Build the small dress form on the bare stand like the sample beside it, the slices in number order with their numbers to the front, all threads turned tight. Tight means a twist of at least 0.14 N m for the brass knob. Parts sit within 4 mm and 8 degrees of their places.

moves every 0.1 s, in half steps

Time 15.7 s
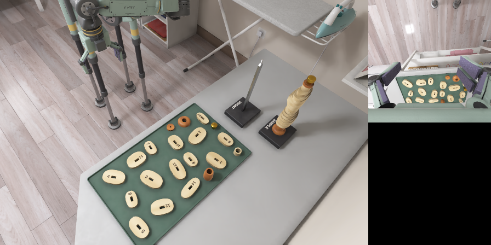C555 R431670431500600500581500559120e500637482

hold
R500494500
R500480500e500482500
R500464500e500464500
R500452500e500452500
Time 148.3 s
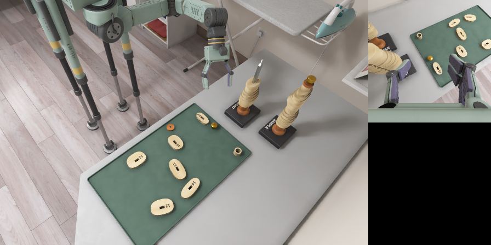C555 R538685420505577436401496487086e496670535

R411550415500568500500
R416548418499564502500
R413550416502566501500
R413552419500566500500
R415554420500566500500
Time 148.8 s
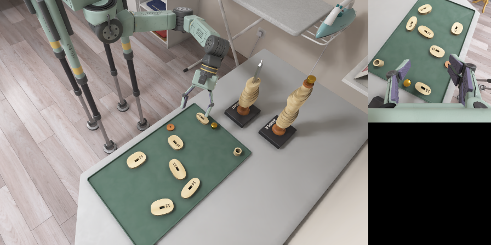C555 R516698399468577444411496545086e507678515

R420558423500562500500
R432562437500552500500
R448564452500540500500
R468558469500526500500
R485544484500512500500
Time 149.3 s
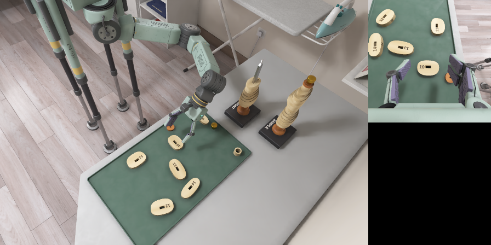C555 R500714384448577462437495578086e513684494

R494528495498504499500
R497514500
R500504500500500500500
hold
hold
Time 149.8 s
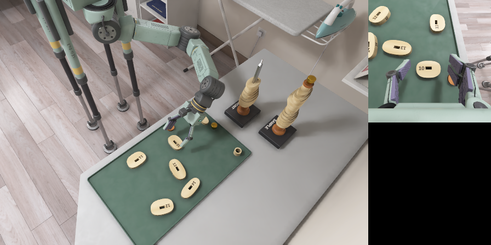C555 R499718384447576463439496579086e512686493

hold
R503514500
R503528500500498500500
R503538500
R503538500
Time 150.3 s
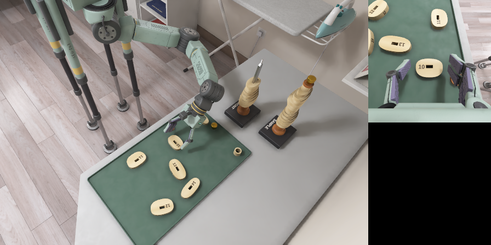C555 R500723384447576463438496579086e512688493

R500532500
R500522500
R500512500
R502506501
R500504500
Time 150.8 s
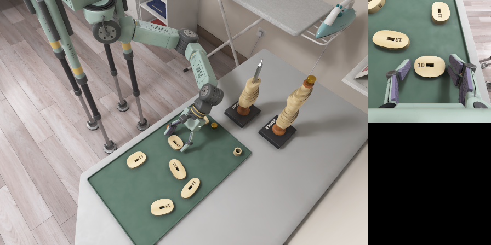C555 R500728384447576463438496579086e511691494

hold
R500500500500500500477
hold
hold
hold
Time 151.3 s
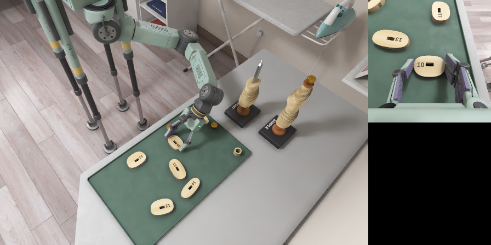C555 R500728384447576463438496579072e511691494

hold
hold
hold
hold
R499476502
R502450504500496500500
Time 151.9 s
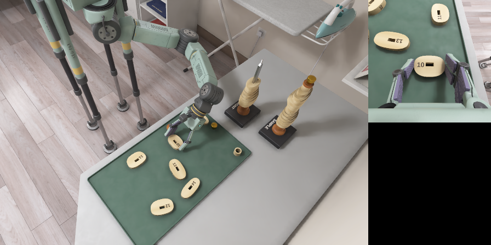C555 R500725384447576463438496578071e511690494

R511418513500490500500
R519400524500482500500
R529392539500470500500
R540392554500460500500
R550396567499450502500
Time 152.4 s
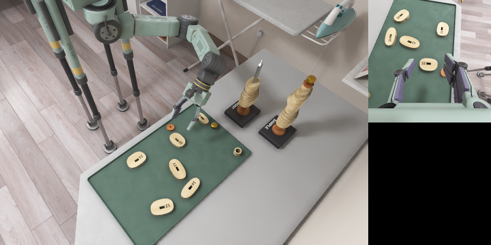C555 R507699393459577451421496561064e511679505

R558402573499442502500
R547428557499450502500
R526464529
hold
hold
